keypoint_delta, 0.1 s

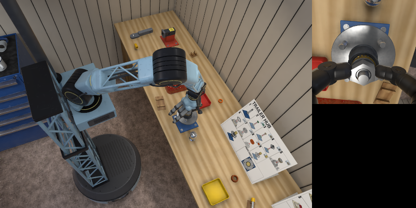R 247 1221 713, 0 100 0, -92 0 -40, 33, tips 0 -30 158, 30 115 165, 0 26 160, -30 115 165. Base. Camera 2212, 3 85 53, 100 -3 0

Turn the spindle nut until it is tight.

R499500501491500479511500520t500516493i500492505m500475487r500492505 B500500500
